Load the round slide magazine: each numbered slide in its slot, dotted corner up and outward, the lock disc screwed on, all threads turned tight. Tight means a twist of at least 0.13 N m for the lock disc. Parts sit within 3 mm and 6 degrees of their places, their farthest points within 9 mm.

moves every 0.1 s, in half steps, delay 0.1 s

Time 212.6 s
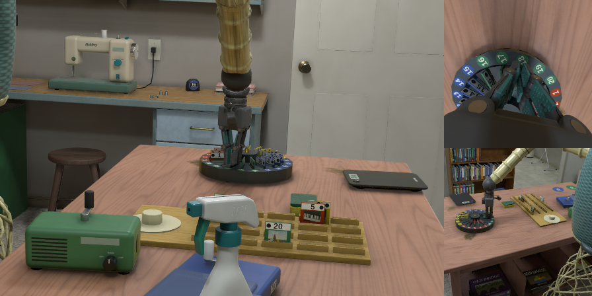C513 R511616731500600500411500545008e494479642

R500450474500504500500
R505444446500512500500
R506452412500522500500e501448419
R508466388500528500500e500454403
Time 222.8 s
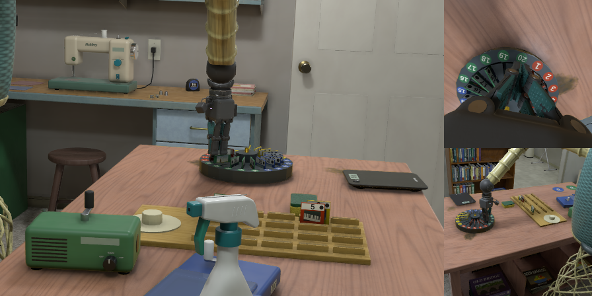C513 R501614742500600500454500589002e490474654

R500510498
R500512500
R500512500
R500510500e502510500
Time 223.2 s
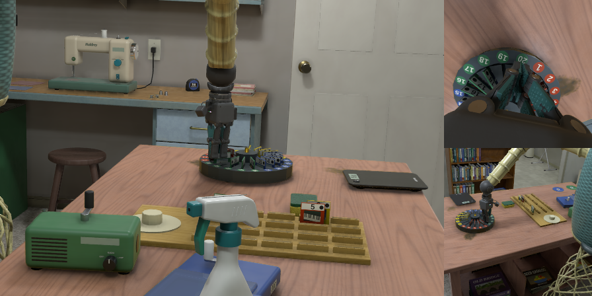C513 R501617742500600500454500589002e490476655

R500508498e503508496
Re502508500
hold
R500506500498500500500
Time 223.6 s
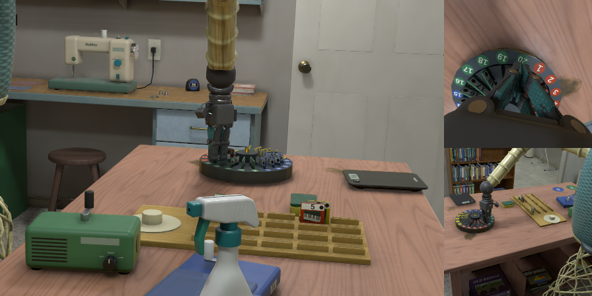C513 R501617742500600500454500589002e490477655

hold
R500500500500500500500
hold
hold
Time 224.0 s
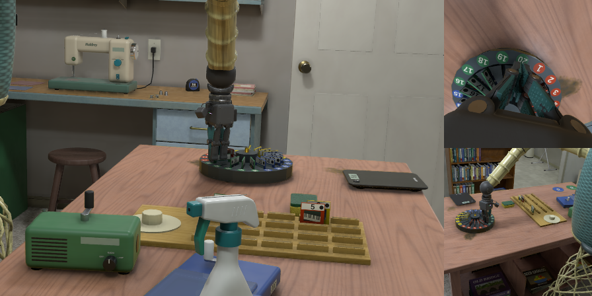C513 R501617742500600500454500589002e490477655

hold
R500500500500500500510
R500500500500500500503
hold
R500490500
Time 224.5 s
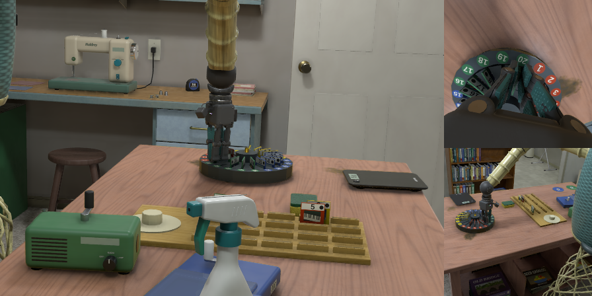C513 R501617742500600500454500589009e490477655

R498478498
R500460486500510500500
R503448468500522500500
R507452448500544500500e499444459
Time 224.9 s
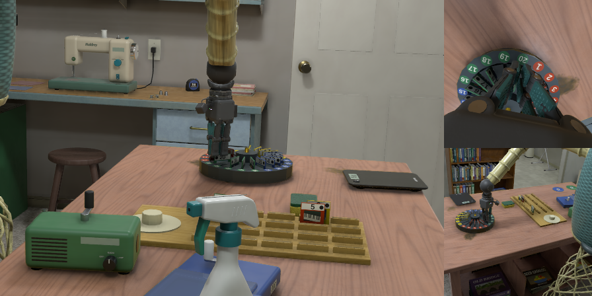C513 R501611739500600500459500591008e490469651

R507466434500566500500e497446457
R510478425500578500500e494446461
R511484423500582502500e493452466
R511488419500588502500e491450468
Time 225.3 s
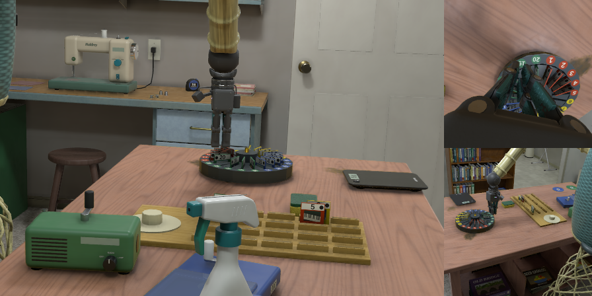C513 R503604725500600501508499600008e489457642

R511492419498586500500e488454474
R512494417498586500500
R511498419500588500500
R511498419500588500500
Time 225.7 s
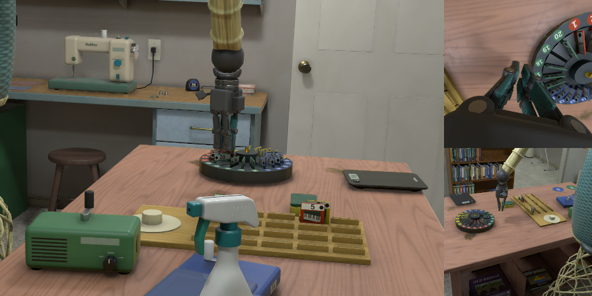C513 R506603706500600500567499574008e486447637

R511498419498586502500
R511498419498584502500
R511500419500584500500e487470492
R513500421500586500500e487470492
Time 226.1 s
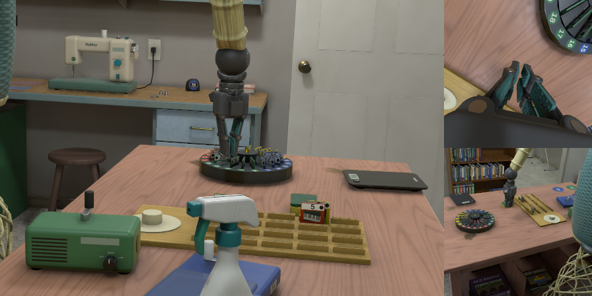C513 R508602688500600500599500517008e483439635

R511500419500588500500e489474494
R511498419498586500500
R511500419498586500500
R511500419500586500500
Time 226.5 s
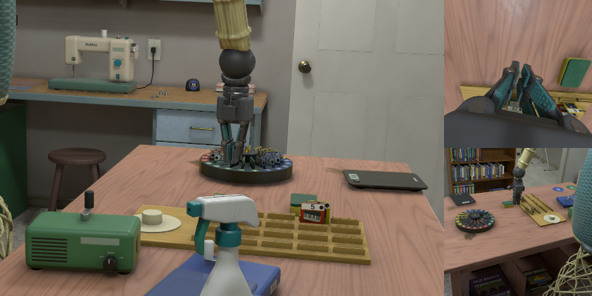C513 R511602670500600500588500452008e480434633

R512500417500586500500
R512500417500586502500
R511502419500584502500
R511502421498582500500
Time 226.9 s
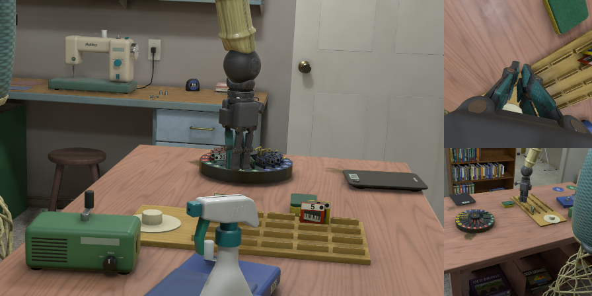C513 R514603652500600501540501408008e480432628

R508504424498580500500
R508504437498570500500
R507506448500556500500
R506506464500538500500
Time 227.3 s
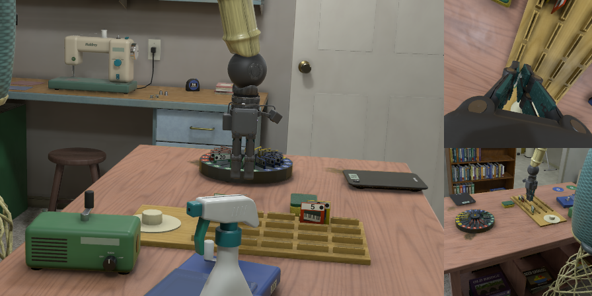C513 R516604637500600500485500401008e480432624

R503506480500522500500
R501504492498510500500
hold
hold
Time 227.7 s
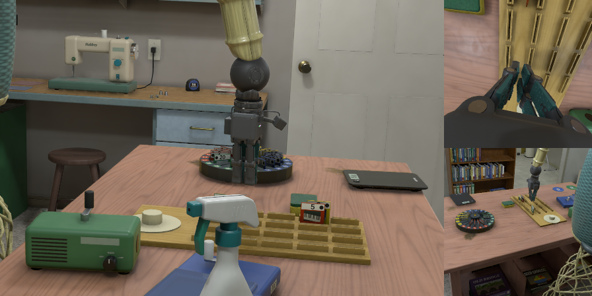C513 R516605633500600500469500405008e481433624

hold
R498500500500500500500
hold
hold
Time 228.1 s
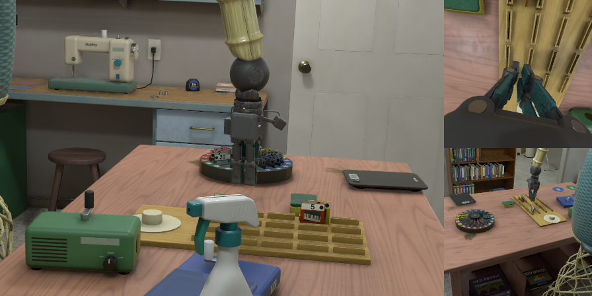C513 R516605633500600500469500405008e481433624

R497500504
hold
hold
R500498500
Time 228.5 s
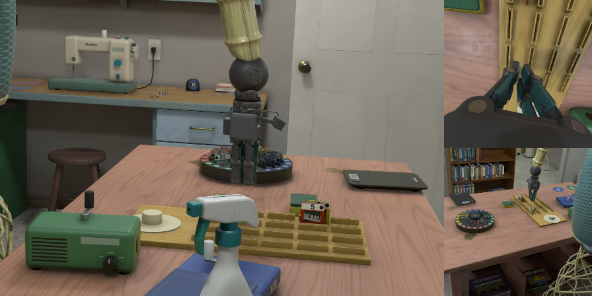C513 R516605633500600500469500405008e481433624

hold
R496500501
R489502504
R483506507
R474512510
R472520510
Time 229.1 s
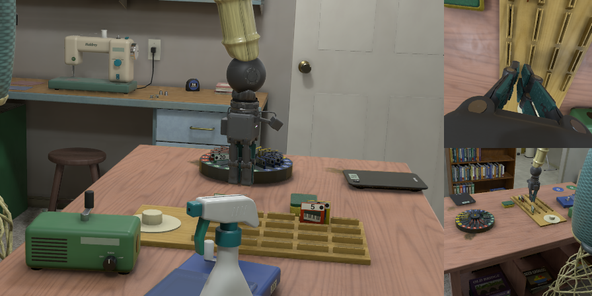C513 R513606634500600500470500405008e481433626

R479526507
R489528504
R498528502
R500526500
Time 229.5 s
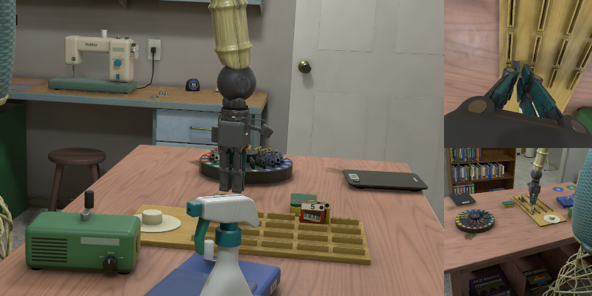C513 R510612635500600500470500405008e483438629

R498522500
R498516500
hold
R500500502500500500492
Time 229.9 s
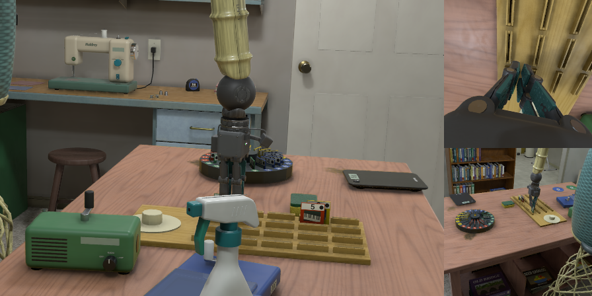C513 R509616635500600500469500405008e485441629

hold
hold
hold
hold
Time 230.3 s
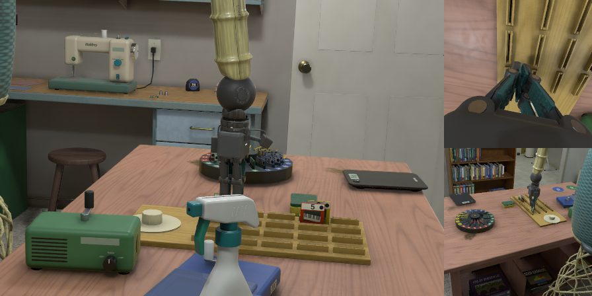C513 R510616635500600500469500405002e484441629

Re501500484
hold
Re502500478
hold
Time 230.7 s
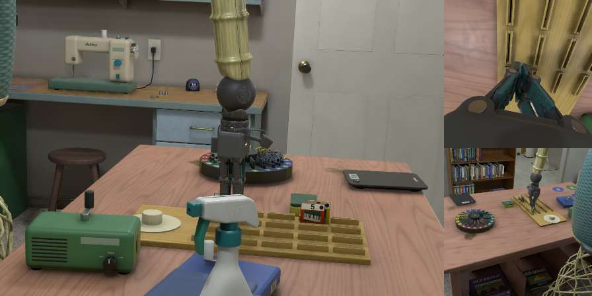C513 R510616635500600500470500405002e485441626

Re504502476
Re503502472
Re502502474
R498498500e502502478
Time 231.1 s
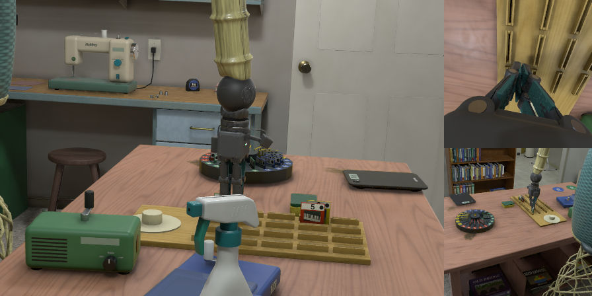C513 R510616635500600500469500405002e485442621

R500486500e495490479
R500468500e487474480
R498438502e474448473
R497414508500504500500
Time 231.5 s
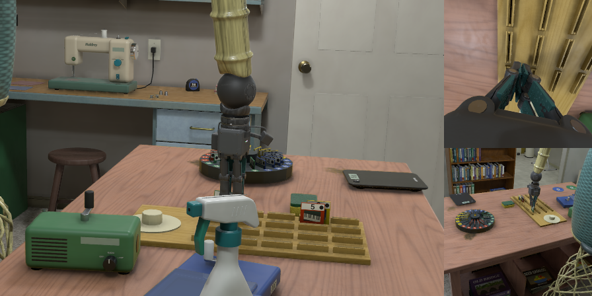C513 R510611635500600500470500405002e482436616

R497414544500520500500
R496430585500538500500
R495454615500556502500
R495474629500568502500e475482611
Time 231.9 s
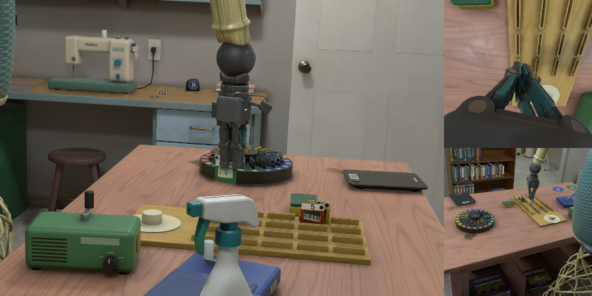C513 R509594647501600500451500413002e474423627

R494488633500572500500e476496622
R493494629502572500500
R494496633502574498500
R494498635502574498500
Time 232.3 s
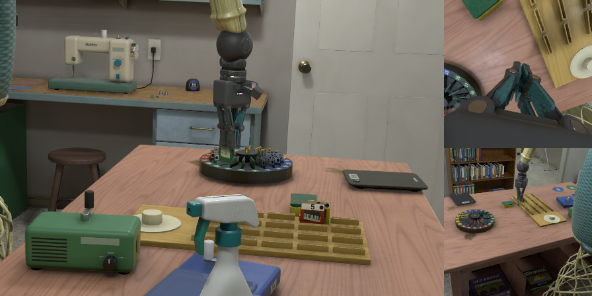C513 R508592676500600500412500452002e468423655

R492500633500574500500e461516613
R493502631502574500500e460522605
R495504629502574498500e452526608
R495506627502572498500
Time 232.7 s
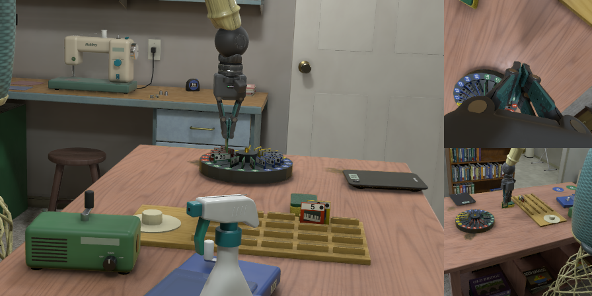C513 R506592705500600500400500507002e458428680

R494512625500570500500
R494522612500564500500e459548588
R496532586502554498500e485548552
R499540555502542498500e506544525
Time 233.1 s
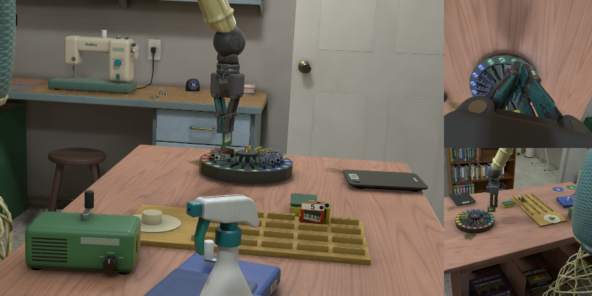C513 R505596731500600499416500555002e449438699

R502536525502530498500e513534510
R501526506502518500500e509522506
R498512500e504510503
R498502498500502500500e500502502
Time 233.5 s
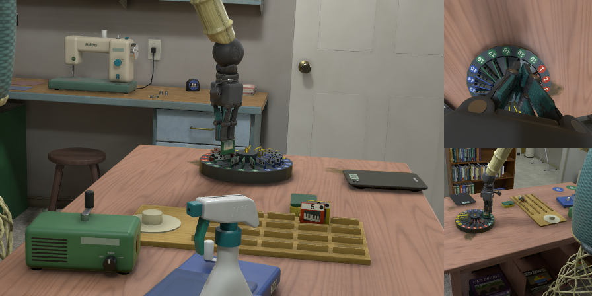C513 R505603736500600500429500570002e451444701

Re500498500
hold
hold
R500504500
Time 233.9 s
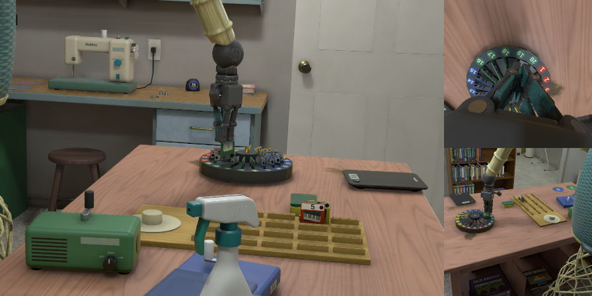C513 R505603736500600500429500570002e451444701

R500506500
R500510498
R500510498
R498510498
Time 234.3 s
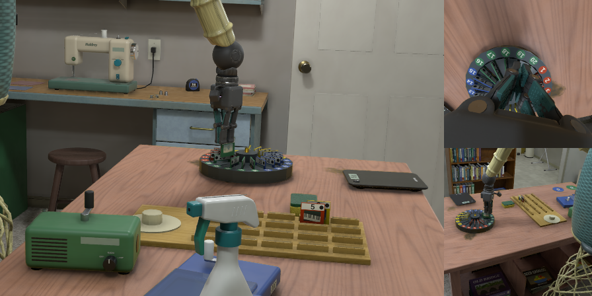C513 R505605736500600500429500570002e452445701

R498510500
R498510500
R500510498
R500510498
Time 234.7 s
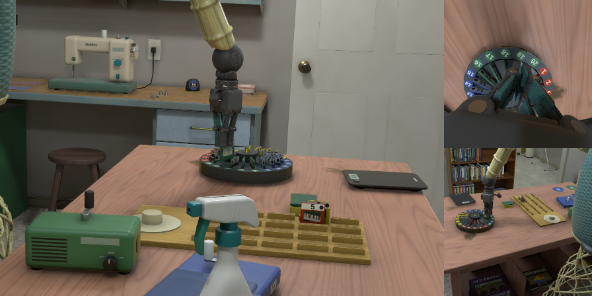C513 R505607736500600500429500570002e452447702

R500510500
R500510500
R500510500
R500510500
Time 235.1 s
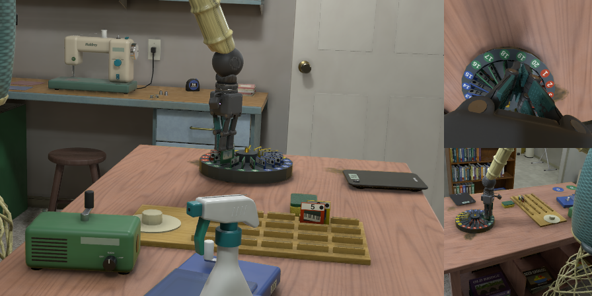C513 R505609735500600500429500570002e453449702

R500510500
R500510500
R498512500
R498512500
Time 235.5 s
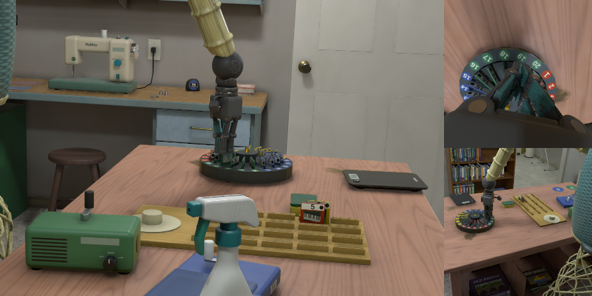C513 R505612735500600500429500570002e454451703

R500510500
R500510500
R498510500
R498510500
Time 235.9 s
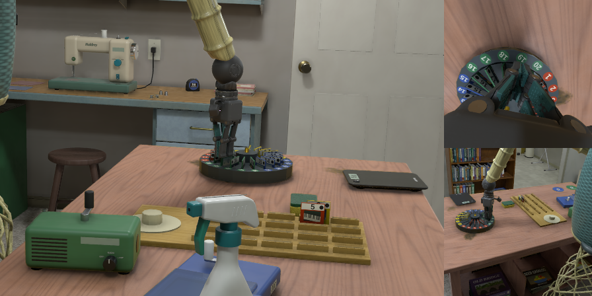C513 R505614736500600500429500570002e454453703

R498510498
R500510498
R498510500
R498510500
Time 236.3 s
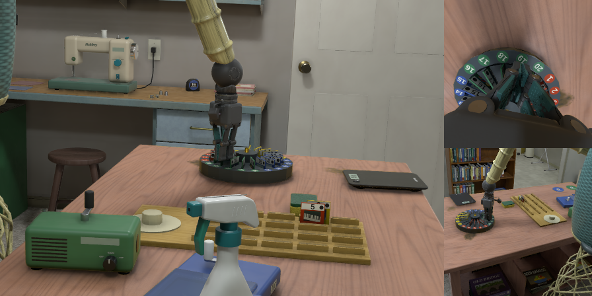C513 R505617735500600500429500570002e455454703

R498508500
hold
hold
R500500500
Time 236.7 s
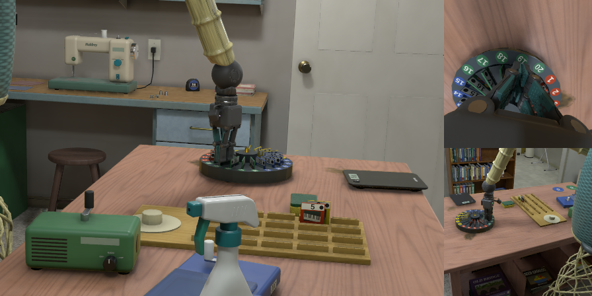C513 R505617736500600500429500570002e455455704

hold
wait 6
R500500500500500500510
R500500500500500500503
R500498500
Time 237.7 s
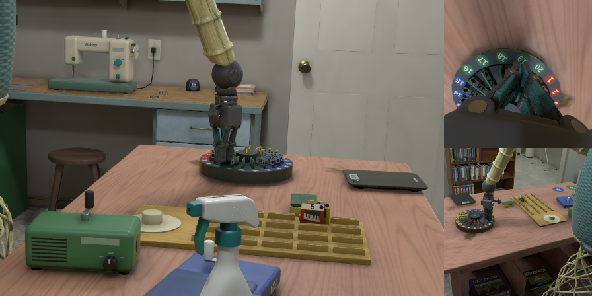C513 R505617736500600500429500570013e455455704

R500488500
R501474496500498500500
R509454481500492500500
R521444461500484500500
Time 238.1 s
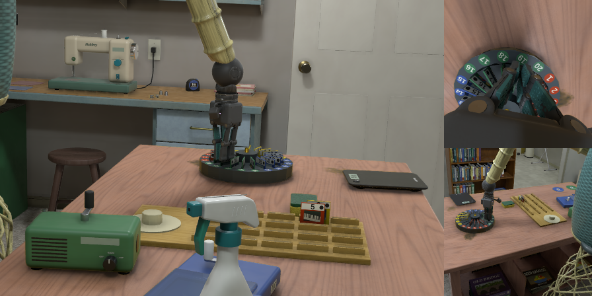C513 R505613735500600500428500569008e454450702

R539452436500466500500
R553466411500448500500
R561478399500438500500e568476396
R565488391498434500500e570486386
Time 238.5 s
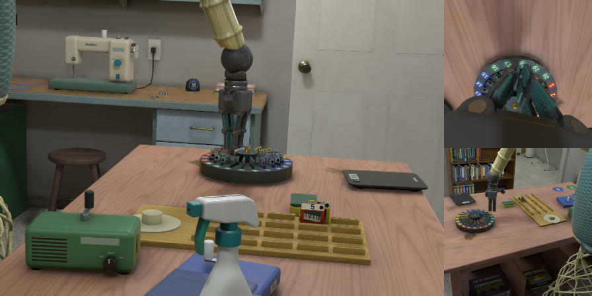C513 R515604719500600500410500544008e465442684

R564494393498434500500
R565496391500434500500
R567498391500434500500
R565500391498434500500
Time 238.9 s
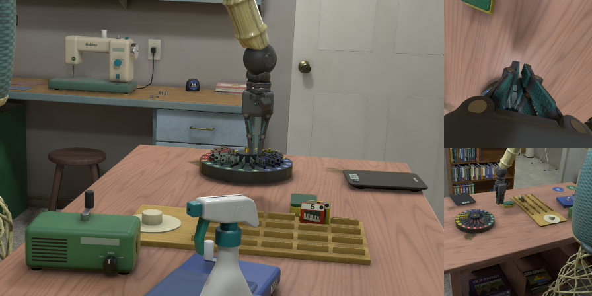C513 R529602695500600501400500495008e478442658

R565500389498434500500e547518378
R565500391498434500500e542522371
R567498389500434500500
R565500391500434500500
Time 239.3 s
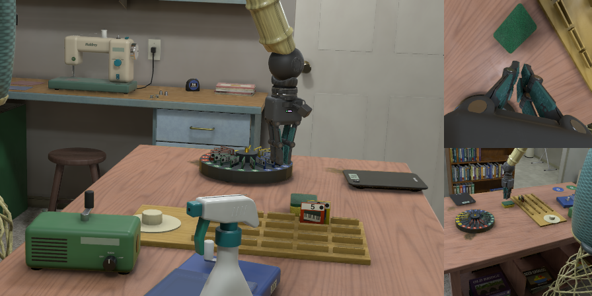C513 R544602672500600500415500447008e487447630

R565500391500434500500
R562502397500434500500e515540385
R562502397498436498500e510544388
R556504406498442498500
